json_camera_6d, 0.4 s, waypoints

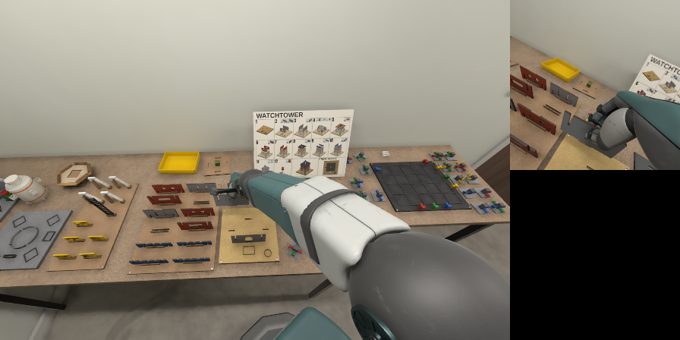R -82 92 689, -31 68 67, -2 -70 71, 0, tips 15 40 123, 24 52 125, 7 52 125. Base. Head 52 50. Camera 732, 0 -64 -77
{"arm": {"position": [-0.082, 0.092, 0.689], "rotation": [-0.951, -0.207, -0.228, -0.017, -0.704, 0.710], "gripper": 0.000, "thumb": [0.015, 0.040, 0.123], "index": [0.024, 0.052, 0.125], "middle": [0.007, 0.052, 0.125]}, "base": [0.000, 0.000, 0.000], "head": [0.914, 0.874]}

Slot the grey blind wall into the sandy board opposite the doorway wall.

{"arm": {"position": [-0.083, 0.093, 0.688], "rotation": [-0.951, -0.206, -0.230, -0.019, -0.704, 0.710], "gripper": 0.000, "thumb": [0.022, 0.081, 0.096], "index": [0.018, 0.031, 0.113], "middle": [0.004, 0.032, 0.111]}, "base": [0.031, 0.000, -0.022], "head": [0.912, 0.874]}
